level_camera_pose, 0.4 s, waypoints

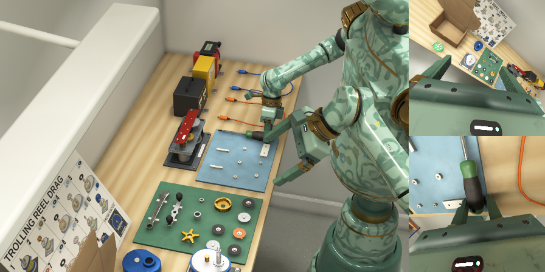R 205 1370 1693, -7 97 -23, 26 24 93, 39. L 143 879 1011, -67 73 11, -8 -21 97, 110. Base. Camera 1396, -1 63 78, 100 1 0
R551842673493597477526524593039 L536720503433573511492479597110 B500500500

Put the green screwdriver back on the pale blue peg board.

R551835675492597479526523594042
